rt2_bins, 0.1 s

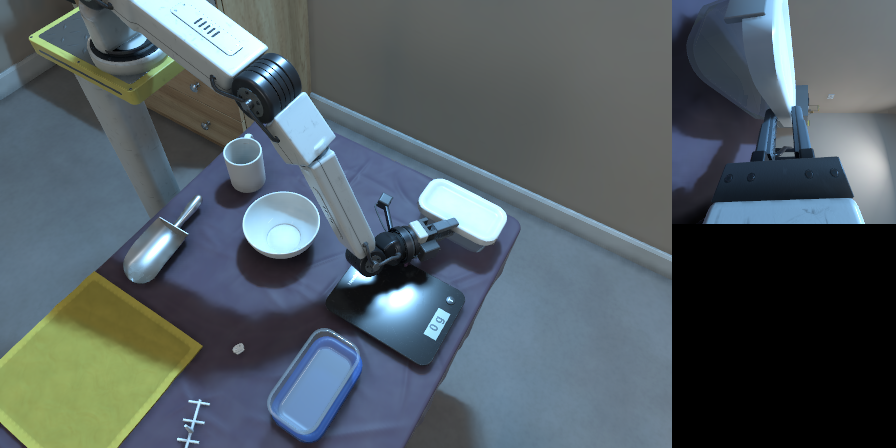R 698 148 765, 50 85 -15, 8 14 99, 17. Camera 806 -425 1557, -31 48 -82, 84 55 1

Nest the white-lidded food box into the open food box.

0 128 126 138 134 124 127 255
